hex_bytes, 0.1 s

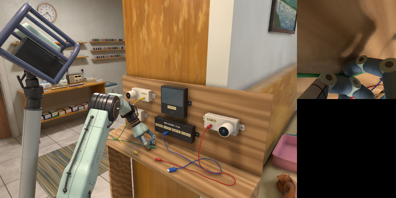R -2 552 966, 51 82 -26, 73 -57 -38, 14, tips 0 28 102, 8 -1 128, -9 0 129. Base. Camera 1393, -1 27 96, 100 3 0

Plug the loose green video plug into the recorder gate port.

7ED8607658138347DFEDB800800800800800800800800800800800800
